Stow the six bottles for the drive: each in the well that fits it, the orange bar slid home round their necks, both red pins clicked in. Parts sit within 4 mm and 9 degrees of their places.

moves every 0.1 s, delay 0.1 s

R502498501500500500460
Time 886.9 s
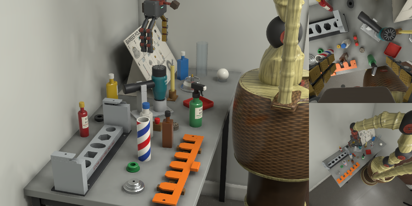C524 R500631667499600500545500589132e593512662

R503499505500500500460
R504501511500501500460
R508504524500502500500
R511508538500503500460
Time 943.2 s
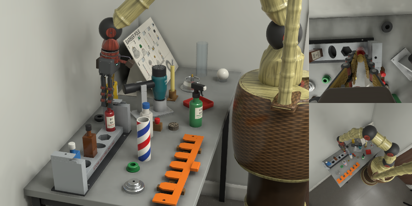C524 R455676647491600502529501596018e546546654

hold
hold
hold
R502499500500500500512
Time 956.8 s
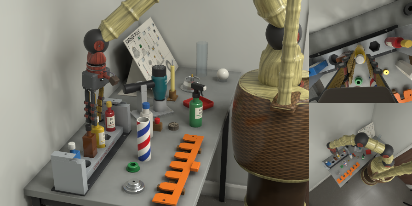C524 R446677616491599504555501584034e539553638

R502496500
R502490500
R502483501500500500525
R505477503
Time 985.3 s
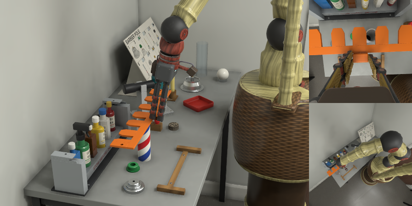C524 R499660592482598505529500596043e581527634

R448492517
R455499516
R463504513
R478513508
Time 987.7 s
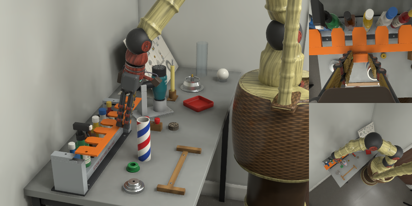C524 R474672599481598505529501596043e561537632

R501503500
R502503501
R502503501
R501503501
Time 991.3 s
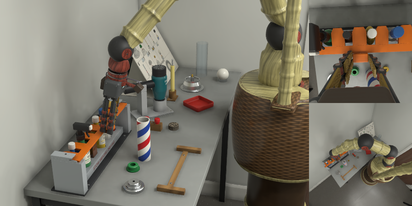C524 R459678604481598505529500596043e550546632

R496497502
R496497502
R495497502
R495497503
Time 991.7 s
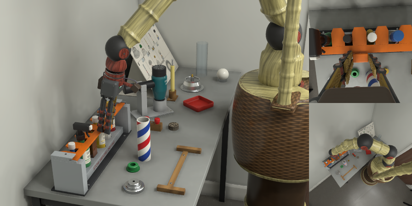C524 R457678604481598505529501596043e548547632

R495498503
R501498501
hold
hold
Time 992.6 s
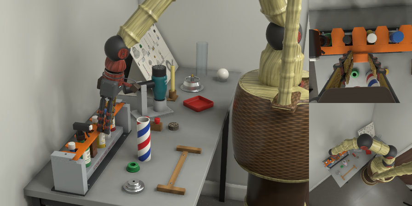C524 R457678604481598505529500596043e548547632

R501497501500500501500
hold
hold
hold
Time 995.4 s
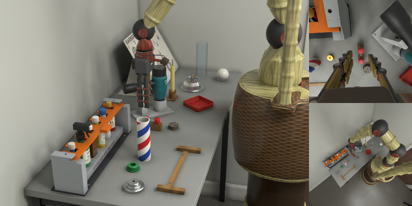C524 R489685663500600500529500596044e559536662

R502517501
R501507500
R502501501500500500500
hold
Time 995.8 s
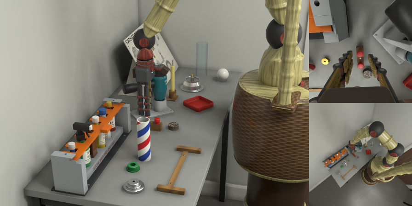C524 R490692663500600500530500596044e554540662

hold
hold
R500503499500500500490
R499509499
R499516500
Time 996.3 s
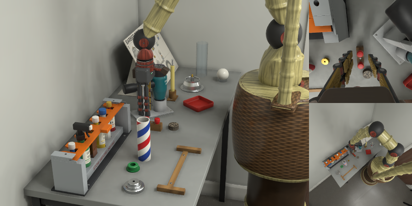C524 R489693663500600500529500596044e554540662

R500519500
R501516500
R502510500
hold
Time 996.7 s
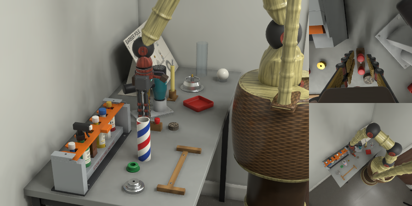C524 R489700663501600500529500596034e549545662

hold
hold
R501499500500500500466
hold
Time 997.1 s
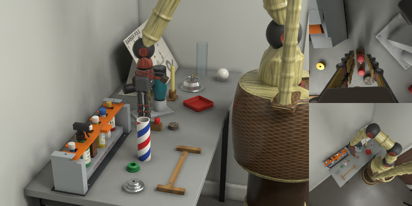C524 R489701663500600500529500596034e549546662

hold
hold
hold
hold
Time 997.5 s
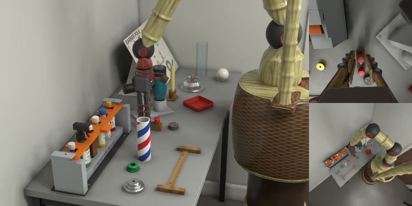C524 R489701663500600500529500596030e549546662

hold
hold
hold
hold
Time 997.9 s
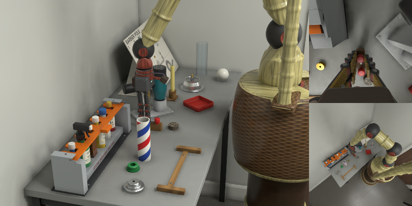C524 R489701663500600500529500596020e549546662

hold
hold
R501490501
R501481501
R500464500
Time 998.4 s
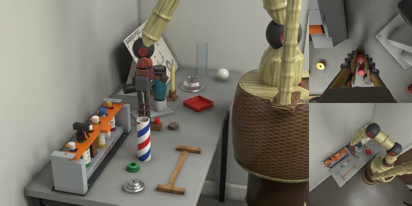C524 R489699663500600500529500596020e549545662

R500452500
R495443499
R491442499
R483445497
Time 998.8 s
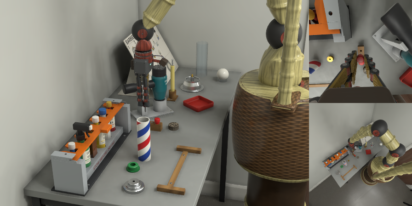C524 R488681662500600500529500596020e558536662

R475451496
R465462494500499500500
R458472493
R454483492499500501500
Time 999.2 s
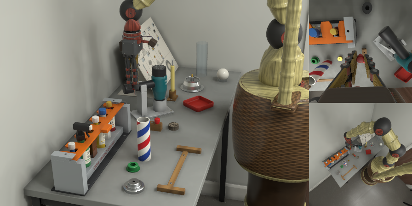C524 R477663661500600500529500596020e562531661

R455491493
R465502495
R477510496
R491514498
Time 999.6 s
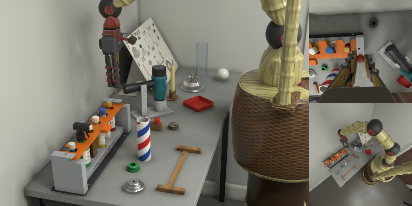C524 R460662658500600499529500596020e551537660

R498511500
R502506501
hold
hold
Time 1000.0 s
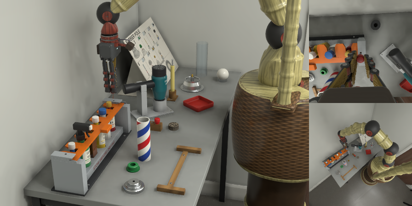C524 R458666657499600499529501596020e548540659

hold
R501499501
R501500501
R501502501
R501503501
R501504501
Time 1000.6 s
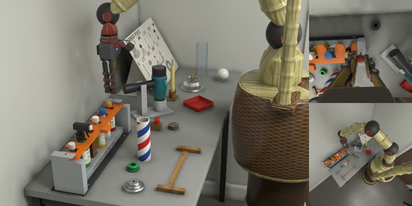C524 R458667658499600499529501596020e547540660

R501504501
R502504500
R502504500
R502504500
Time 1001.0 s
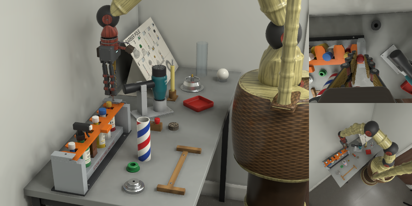C524 R458669658499600499529501596020e546541660

R501504501
R501504501500500500500
R501506500
R501506500
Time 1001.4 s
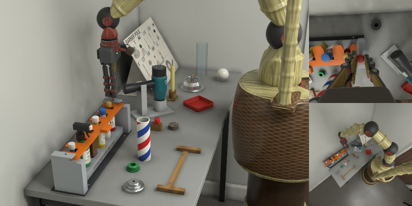C524 R458671658499600499529501596020e545542660

R501505500
R501506501
R501508501
R501509501
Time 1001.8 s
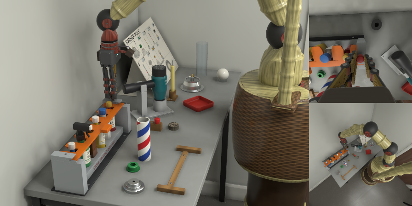C524 R458672658500600500529501596020e544543659

R502511500
R501508500
hold
R501504500
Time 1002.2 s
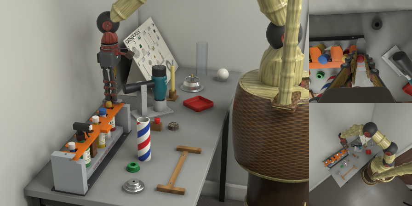C524 R458674658500600500529501596020e543544659

R501501500
R501499501
R501497501
R501496501
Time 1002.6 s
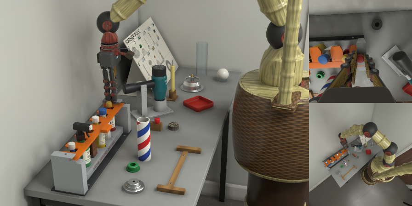C524 R458674658500600500529500596020e544544659

hold
hold
hold
R501496500500500500510
hold
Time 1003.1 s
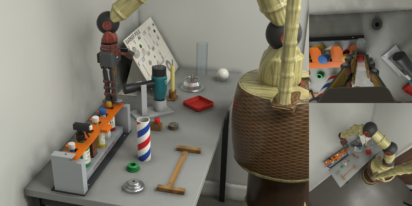C524 R458674658500600499529501596020e544544660

hold
hold
hold
hold
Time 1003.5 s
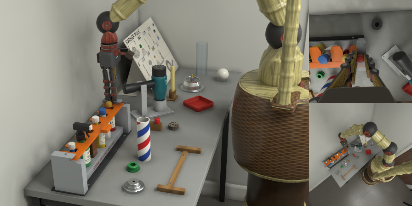C524 R458674658500600499529500596020e544544659

hold
hold
R502495501
R502487501
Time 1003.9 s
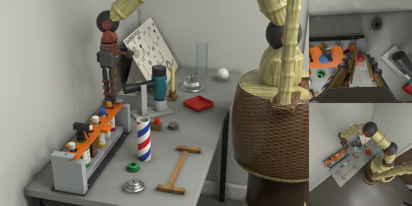C524 R458674658500600499529501596030e544544659

R504478501500500500514
R508472501
R519475501
R533485502
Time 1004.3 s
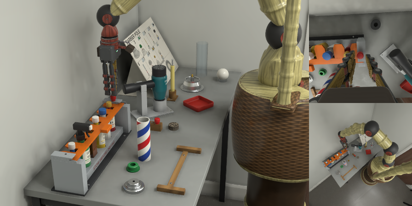C524 R459667658500600500529501596030e547540660

R547499502
R555509503
R557517503
R555522503
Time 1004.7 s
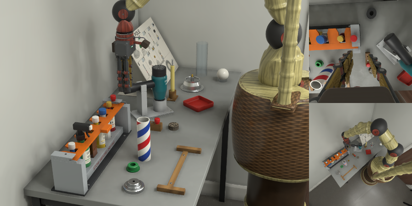C524 R475665658499600500529501596044e559533660

R551528503
R544535503
R533539502
R519539501
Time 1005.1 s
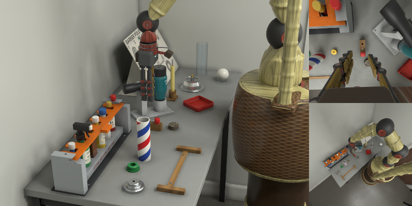C524 R495677659499600499529501596044e566531660

R508532500
R503521500
R502510500
hold
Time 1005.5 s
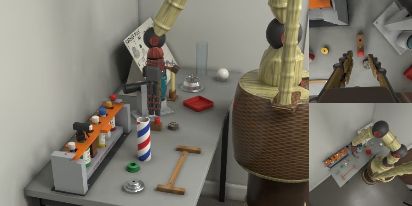C524 R499691660500600500529500596044e560536660

R502499501
hold
hold
hold
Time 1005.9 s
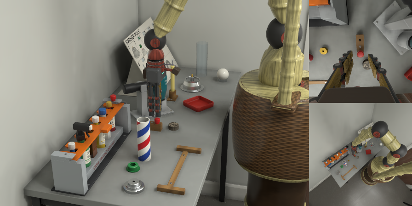C524 R500692660500600500529500596044e560537660

hold
R501503500501500500490
R501509500
R501517500
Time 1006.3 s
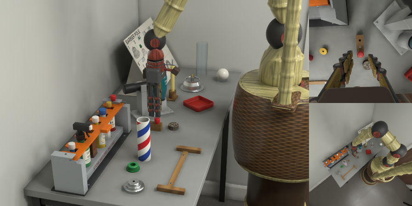C524 R499692660500600500529500596044e559537660

R501520500
R502517501
R501510501
hold
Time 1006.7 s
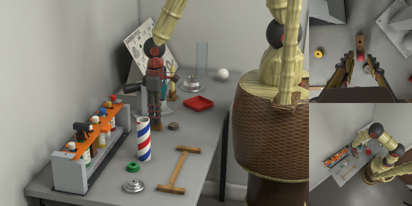C524 R499699660501600500529499596037e554542660

R502500500
hold
R501498500500500500466
R501498500
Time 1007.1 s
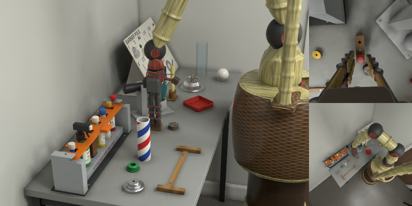C524 R499701660500600500529500596034e554543660

hold
hold
hold
hold
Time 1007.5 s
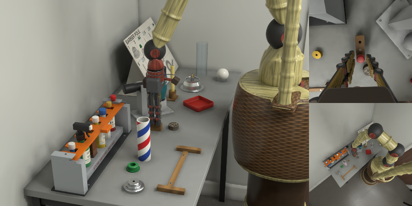C524 R499701659500600500529499596032e554543660

hold
hold
hold
hold
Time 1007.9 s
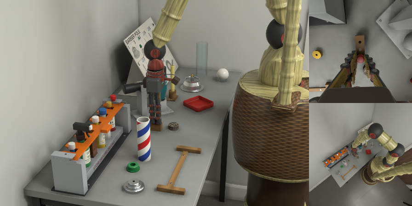C524 R499701660500600500529499596020e554543660

hold
hold
R501491501
R501482500
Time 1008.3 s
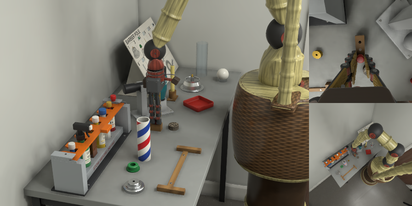C524 R499701660500600500529499596020e554543660

R499471499
R498465496
R492462488
R486462479500500500500
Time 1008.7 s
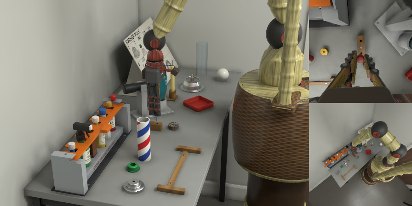C524 R499690659500600500529500596020e559537660

R479463469
R474464463
R472467459
R471470458
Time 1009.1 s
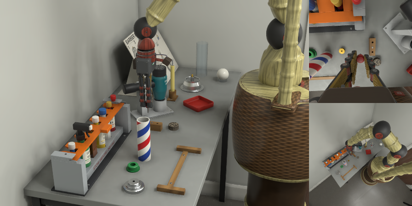C524 R490676646500600501529499596020e563532655

R470473457
R469474456
R469475455499500501500
R470476455
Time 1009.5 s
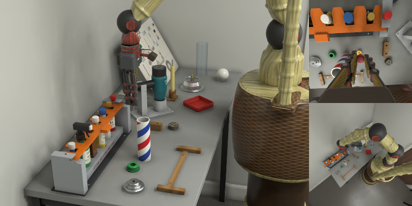C524 R477665628500600501529499596020e560533648

R470477455
R469477455
R469478455
R469479454
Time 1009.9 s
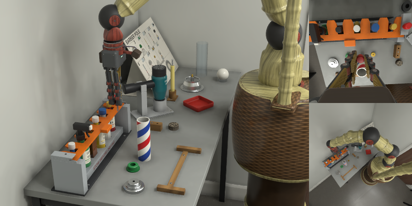C524 R464657610500600501529499596020e553537640

R469481454499500501500
R468482453
R468485453
R468487453
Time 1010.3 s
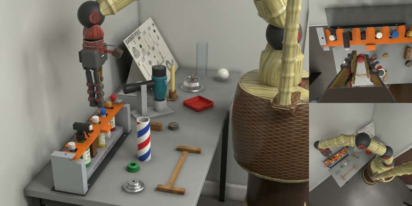C524 R453650593500600501529499596020e545545631

R469492454
R469496456
R472504459
R475510464499500502500
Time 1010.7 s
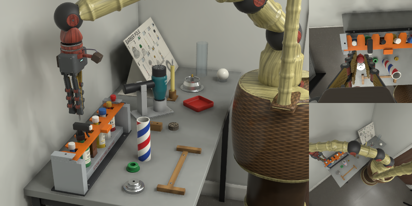C524 R439647574500600501529499596020e534561620

R481520471
R486525479
R493531488
R497531494
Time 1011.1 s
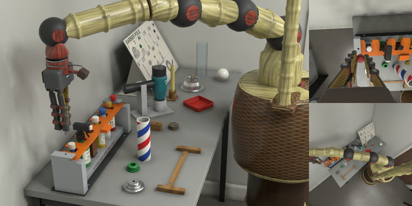C524 R430656561499600500529500596020e525582611

R501525498
R503516501
R504506502
hold
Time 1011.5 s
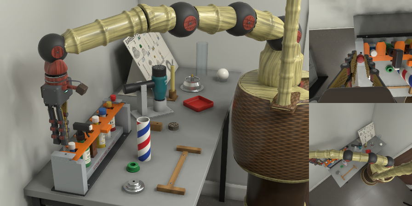C524 R428665559499600500529501596020e523590610

hold
hold
hold
R505499503
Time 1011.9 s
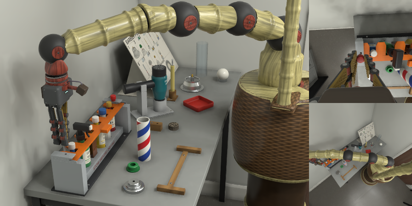C524 R428665559499600500529501596020e523590610

R506499503
hold
hold
hold
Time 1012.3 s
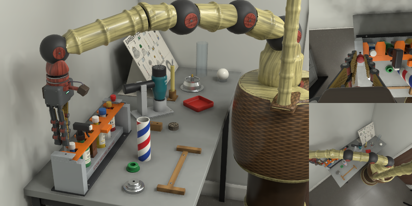C524 R429666560499600500529501596020e524588610

hold
hold
R503499502
R503501502
R503503502
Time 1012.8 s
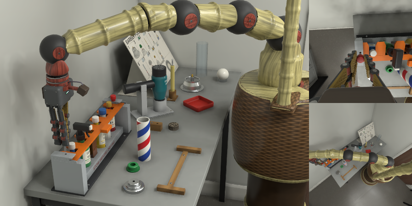C524 R429666560499600500529501596020e523588610

R503503501
R503503501
R503503501
R504503502
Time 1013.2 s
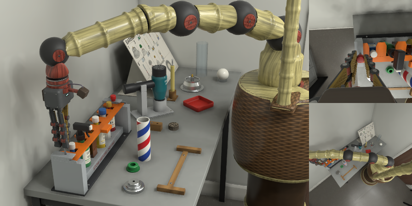C524 R429668560499600500529501596020e523589610

R504504502499500500500
R503504502
R503504501
R503505501
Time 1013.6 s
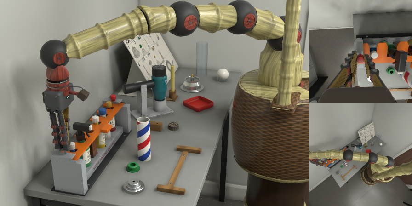C524 R429670560499600499529501596020e523590610

R503506501
R503507501
R503507501
R503506501
